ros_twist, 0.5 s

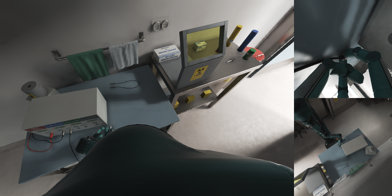R 356 202 7, 67 -37 -64, 56 -31 77, 21, tips 0 30 107, 12 7 149, -12 7 149. Base. Camera 96 -15 793, 50 -11 -86, -22 -98 0

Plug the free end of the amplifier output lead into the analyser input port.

twist: {linear: {x: -0.001, y: 0.000, z: 0.031}, angular: {x: 0.00, y: 0.00, z: 0.00}}
gripper: {position: 0.006}
thumb: {thumb_x: 0.000, thumb_y: 0.000, thumb_z: 0.000}
index: {index_x: 0.000, index_y: 0.000, index_z: 0.000}
middle: {middle_x: 0.000, middle_y: 0.000, middle_z: 0.000}
cmd_vel: {linear: {x: 0.000, y: 0.000}, angular: {z: 0.000}}
